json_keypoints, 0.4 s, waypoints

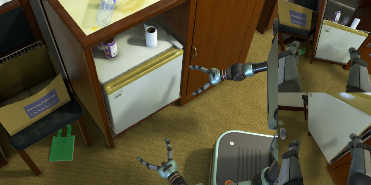R 399 -324 501, 92 8 -38, 20 -93 30, 126, tips 0 -75 146, 12 74 147, -12 74 147. L 530 137 547, 69 -72 -7, -69 -69 22, 126, tips 0 75 145, 12 -74 147, -12 -74 147. Camera 397 785 1937, 15 -56 -82, -98 -20 -5
{"right": {"points": [287.8, -334.0, 546.6, 383.6, -256.4, 479.3, 413.5, -392.4, 523.6], "thumb": [0.0, -74.9, 145.6], "index": [11.5, 73.6, 146.7], "middle": [-11.5, 73.6, 146.7]}, "left": {"points": [447.1, 223.0, 555.1, 479.1, 86.4, 562.3, 580.6, 186.7, 530.7], "thumb": [0.0, 75.2, 145.4], "index": [11.5, -74.1, 146.5], "middle": [-11.5, -74.1, 146.5]}}

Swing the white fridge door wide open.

{"right": {"points": [332.3, -309.0, 565.4, 414.4, -251.8, 466.8, 465.5, -353.4, 558.5]}, "left": {"points": [447.0, 223.1, 554.9, 479.0, 86.5, 562.2, 580.5, 186.7, 530.6]}}
